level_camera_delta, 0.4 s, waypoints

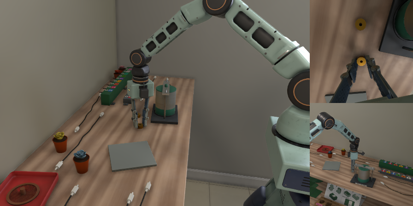R -46 514 964, 0 100 -1, 92 0 40, 27. Base. Camera 1391, 1 40 92, 100 -3 0

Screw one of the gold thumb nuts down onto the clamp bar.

R533365518500491500492 B500500500
